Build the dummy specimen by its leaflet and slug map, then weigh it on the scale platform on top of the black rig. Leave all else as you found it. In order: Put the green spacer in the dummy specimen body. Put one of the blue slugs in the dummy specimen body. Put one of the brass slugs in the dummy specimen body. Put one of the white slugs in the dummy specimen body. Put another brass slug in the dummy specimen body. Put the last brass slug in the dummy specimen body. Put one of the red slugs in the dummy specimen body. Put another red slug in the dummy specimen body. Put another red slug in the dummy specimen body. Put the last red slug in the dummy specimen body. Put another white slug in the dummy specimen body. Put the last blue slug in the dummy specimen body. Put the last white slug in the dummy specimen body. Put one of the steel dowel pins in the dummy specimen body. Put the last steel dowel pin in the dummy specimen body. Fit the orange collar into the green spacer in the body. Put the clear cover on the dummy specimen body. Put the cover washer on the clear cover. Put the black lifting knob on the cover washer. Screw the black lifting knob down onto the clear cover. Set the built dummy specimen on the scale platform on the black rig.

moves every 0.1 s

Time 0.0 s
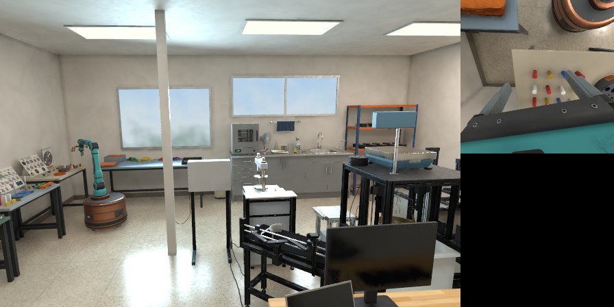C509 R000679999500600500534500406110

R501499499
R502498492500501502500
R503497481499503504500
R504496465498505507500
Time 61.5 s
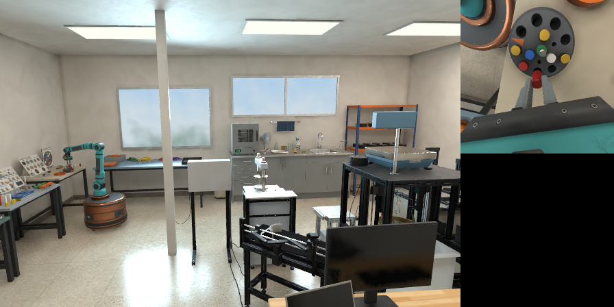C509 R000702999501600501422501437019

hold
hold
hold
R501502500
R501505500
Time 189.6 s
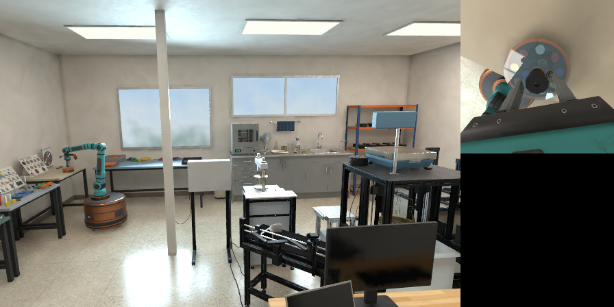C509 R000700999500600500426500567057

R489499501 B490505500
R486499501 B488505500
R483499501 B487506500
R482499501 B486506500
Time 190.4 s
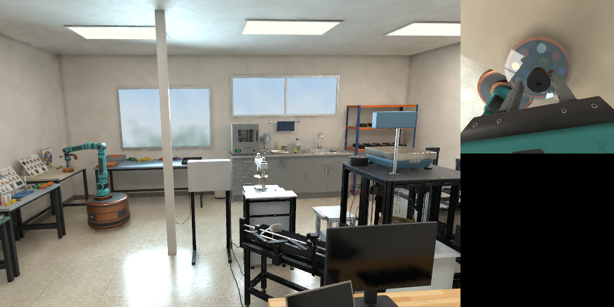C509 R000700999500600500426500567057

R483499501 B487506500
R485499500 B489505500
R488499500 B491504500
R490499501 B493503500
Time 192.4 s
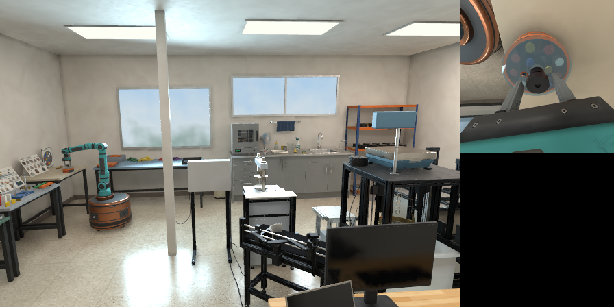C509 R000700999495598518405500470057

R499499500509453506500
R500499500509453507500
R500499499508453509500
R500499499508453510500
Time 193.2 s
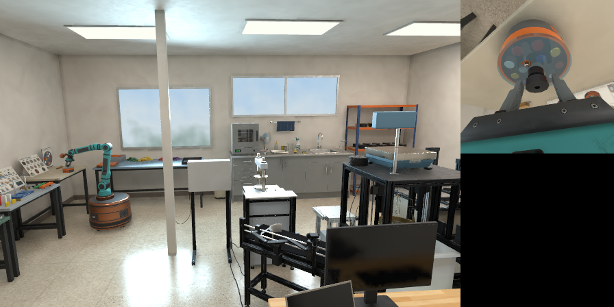C509 R000700999454588509481500402057

R499500500504480528500
R499502500503490533500
R500503501502496535500
R500504501502499536500
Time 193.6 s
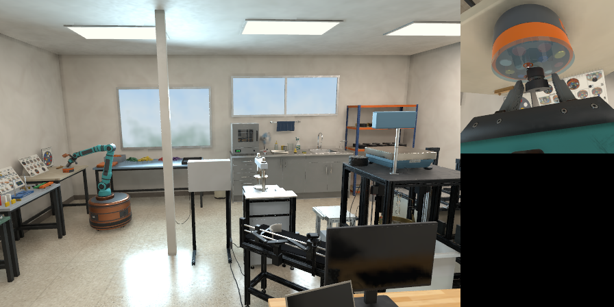C509 R000701999427568505494501400057

R500505501501500537500
R500505500501501537500
R501505500501501536500
R502504501501501531500
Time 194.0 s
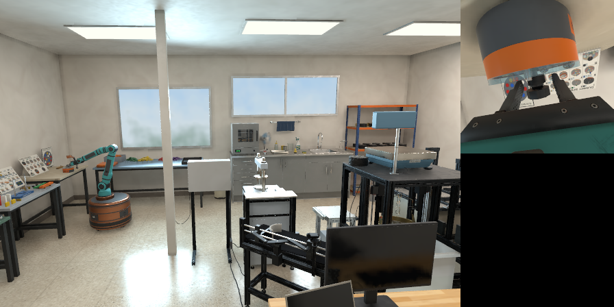C509 R000703999408539506494500400057

R502503501501500525500
R502501501501500516500
R501500500500500508494
R500500500500500503500
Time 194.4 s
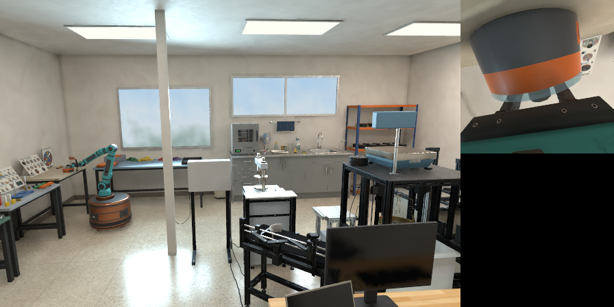C509 R000704999402518507493500400056

hold
R501500501500500500494
hold
R501500501500500499494
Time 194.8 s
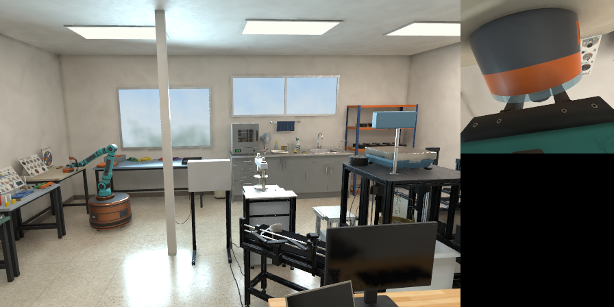C509 R000704999402517507493500400045

R501500500
R501500500500500500494
hold
R501500500500500500494
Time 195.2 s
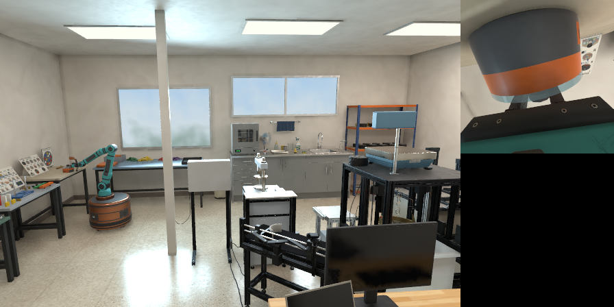C509 R000704999402517506493500400034

hold
R501500500500500499494
hold
R501497500500500501500
R501493500500500502500
R501486500500500507500
R500477500500500511500
R500460501501500515500
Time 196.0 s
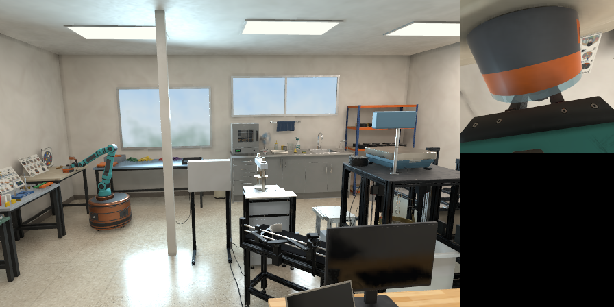C509 R000703999401514506494500400034

R501444501501500515500
R502429503501501512500
R501422503
R501418506500501505500
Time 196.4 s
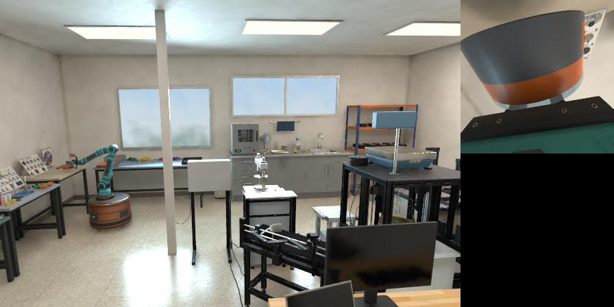C509 R000689999400503507493500400034

R501422508500502504500
R501436510
R501453511500503503500
R500471508500502503500
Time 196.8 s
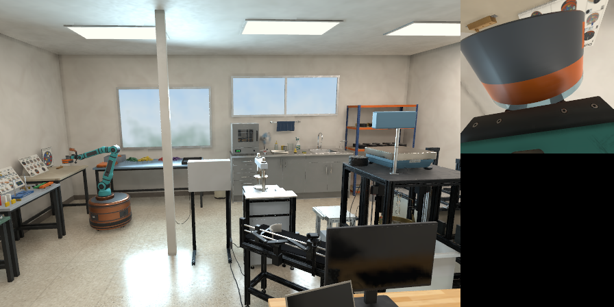C509 R000667999400502509491500400034

hold
hold
hold
hold
B499500500
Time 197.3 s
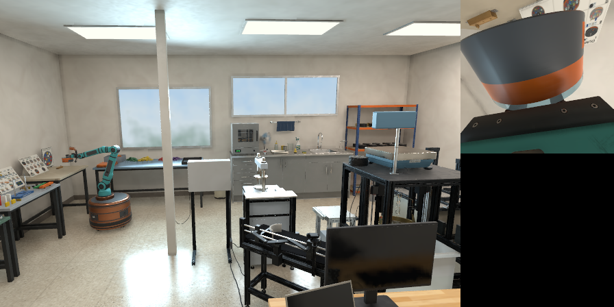C509 R000664999401502510490500401034

B497502500
B493503501
B490505501
B486507501
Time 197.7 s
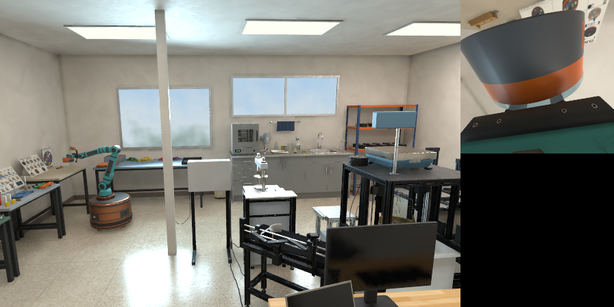C509 R000664999401502510490500401034

B482509501
R502494500 B478511502
B475512502
R502494500501500503500 B472514502
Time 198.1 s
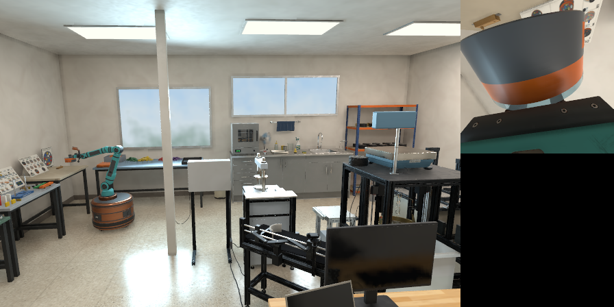C509 R000664999400502510490500400034

B469516503
R502493500500500504500 B465518503
R502494499500500503500 B462519503
B458520504
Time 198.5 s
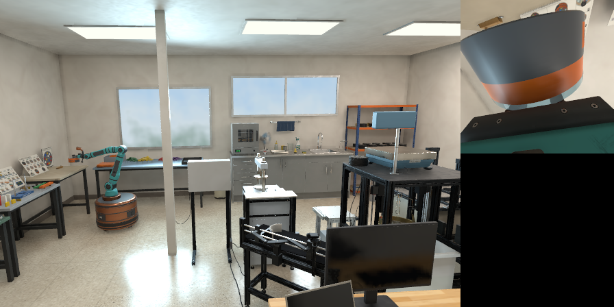C509 R000664999400501509491500400034

B456522504
R501493500 B453523504
B450525504
R501493501500500503500 B447526505
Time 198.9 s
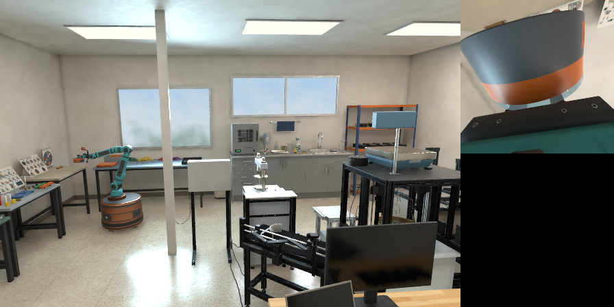C509 R000664999400501508492500400034

R502493500 B444527505
B442528505
B440529505
B438531505
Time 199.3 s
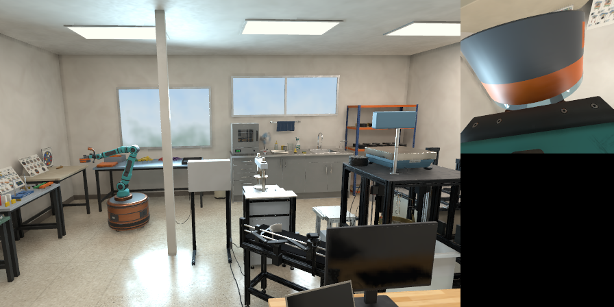C509 R000664999400500506494500400034

B436532505
B435533505
B433533506
B431533506
